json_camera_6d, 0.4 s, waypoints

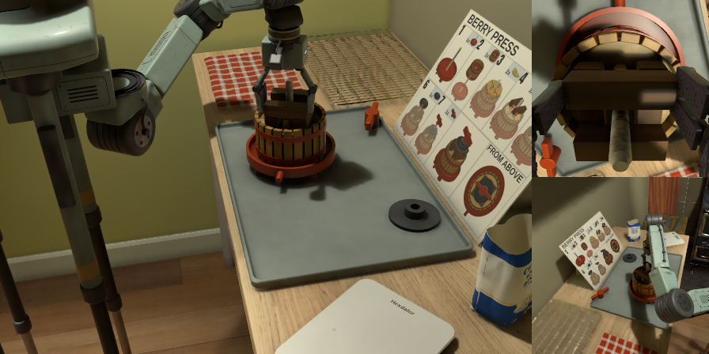R 43 -153 1305, 4 84 55, -97 -11 23, 92. Base. Camera 772, -4 -83 -56
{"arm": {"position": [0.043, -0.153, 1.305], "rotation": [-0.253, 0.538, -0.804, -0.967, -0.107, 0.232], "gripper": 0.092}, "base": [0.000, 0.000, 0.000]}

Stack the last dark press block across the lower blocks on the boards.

{"arm": {"position": [0.043, -0.152, 1.306], "rotation": [-0.248, 0.537, -0.806, -0.968, -0.107, 0.227], "gripper": 0.107}, "base": [0.000, 0.000, 0.000]}
